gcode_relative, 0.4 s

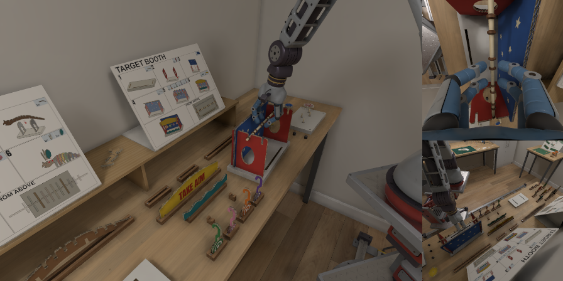R 405 -475 963, 10 -14 -99, 67 -73 17, 18, tips 18 -17 147, 18 17 147, -18 17 146, -18 -17 146. Base. Camera 783 239 1387, -20 -81 -55, -97 25 -2

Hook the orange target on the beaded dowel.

G91 G1 X11.6 Y23.8 Z29.7 A0.5 B0.2 C-1.1 S26.1
M100 (thumb) 0.0 -5.3 0.0
M100 (index) 0.0 5.2 0.0
M100 (middle) 0.0 6.3 0.0
M100 (ring) 0.0 -5.7 0.1
